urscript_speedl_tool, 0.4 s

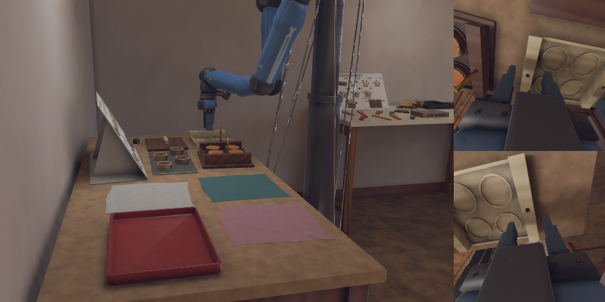R -79 370 2121, 0 100 -1, -22 1 98, 48. L -81 360 1910, 0 100 0, -22 0 98, 48. Base. Camera 460, 0 24 97, 100 -1 0

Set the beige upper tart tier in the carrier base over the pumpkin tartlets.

speedl(in_tool([-0.001, 0.000, 0.072, -0.02, 0.01, -0.02]), a=5) # right
rq_move(125) # right
speedl(in_tool([0.002, 0.006, 0.094, 0.01, 0.01, 0.00]), a=5) # left
rq_move(124) # left
set_base([0.000, 0.000, 0.000])
